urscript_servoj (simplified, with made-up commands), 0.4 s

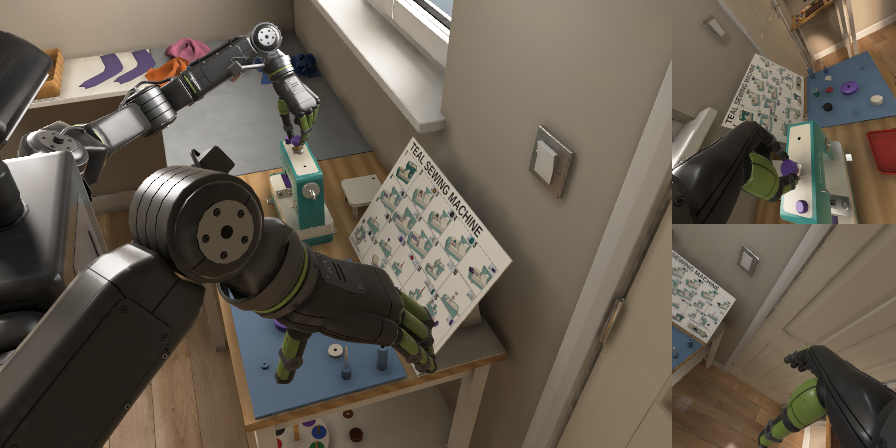R joints 9 117 32 111 -67 82 -146, 360 -333 511, 0 0 -100, 100 0 0, 96, tips 15 -12 123, 21 106 124, 4 106 125, -13 107 122, -28 104 102. L joints 61 60 -32 61 95 -96 -65, 500 470 247, 0 1 -100, -48 88 1, 11, tips 16 -28 125, 15 -63 125, 7 -45 63, -10 -43 56, -22 -42 51. Torso joints 424. Base. Camera 261 -632 930, 22 73 -64, 96 -30 -1
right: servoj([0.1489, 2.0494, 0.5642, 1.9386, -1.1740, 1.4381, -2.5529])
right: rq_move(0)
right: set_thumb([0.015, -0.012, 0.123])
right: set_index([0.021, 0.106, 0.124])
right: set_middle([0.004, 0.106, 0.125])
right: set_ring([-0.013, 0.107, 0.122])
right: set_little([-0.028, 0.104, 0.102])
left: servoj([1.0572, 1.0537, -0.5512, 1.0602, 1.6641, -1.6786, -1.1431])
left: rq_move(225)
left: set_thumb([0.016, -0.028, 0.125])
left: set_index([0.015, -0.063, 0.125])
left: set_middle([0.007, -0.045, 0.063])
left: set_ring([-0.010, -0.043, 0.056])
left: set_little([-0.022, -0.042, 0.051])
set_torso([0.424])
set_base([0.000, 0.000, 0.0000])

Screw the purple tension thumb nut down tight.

right: servoj([0.1477, 2.0495, 0.5640, 1.9377, -1.1743, 1.4375, -2.5535])
left: servoj([1.0581, 1.0536, -0.5527, 1.0630, 1.6613, -1.6773, -1.1385])
left: rq_move(202)
left: set_thumb([0.016, -0.022, 0.124])
left: set_index([0.015, -0.070, 0.125])
left: set_middle([0.007, -0.042, 0.067])
left: set_ring([-0.010, -0.040, 0.059])
left: set_little([-0.022, -0.041, 0.055])
set_base([0.000, 0.000, 0.0001])
